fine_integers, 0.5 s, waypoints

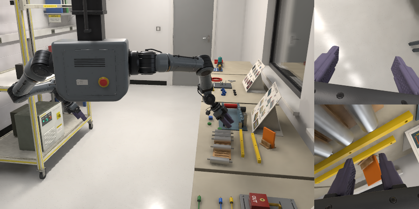R 366 -756 945, -16 -65 -74, 86 -46 22, 43. L 529 214 932, 19 -50 -85, -80 -58 16, 94. Base. Camera -1410 -278 1657, 95 -1 -31, -1 -100 0
36589,-75641,94453,22137,11954,-6549,4313,52918,21398,93189,24357,-11692,5622,9400,0,0,0

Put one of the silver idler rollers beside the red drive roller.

41451,-69002,92051,20188,16022,-7808,4313,52924,21392,93197,24352,-11690,5626,9400,-6,-15,1
